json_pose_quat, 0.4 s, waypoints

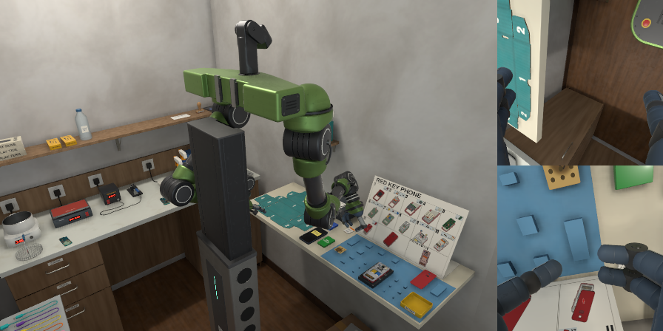R 513 -77 981, 0 -1 -100, 8 100 -1, 32, tips 0 -25 129, 12 24 131, -12 23 131. L 160 232 1010, 45 6 -89, -88 -13 -45, 126, tips 0 75 145, 12 -74 147, -12 -74 147. Base. Camera -588 -930 1931, 49 77 -41, 83 -56 -6
{"right": {"position": [0.513, -0.077, 0.981], "rotation": [0.000, 0.040, 0.999, -0.004], "gripper": 0.032, "thumb": [0.000, -0.025, 0.129], "index": [0.012, 0.024, 0.131], "middle": [-0.012, 0.023, 0.131]}, "left": {"position": [0.160, 0.232, 1.010], "rotation": [0.176, -0.735, 0.637, -0.152], "gripper": 0.126, "thumb": [0.000, 0.075, 0.145], "index": [0.012, -0.074, 0.147], "middle": [-0.012, -0.074, 0.147]}, "base": [0.000, 0.000, 0.000]}

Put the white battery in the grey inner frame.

{"right": {"position": [0.570, -0.002, 0.984], "rotation": [-0.002, 0.054, 0.998, -0.018], "middle": [-0.012, 0.023, 0.130]}, "left": {"position": [0.160, 0.233, 1.010], "rotation": [0.176, -0.734, 0.637, -0.152]}}
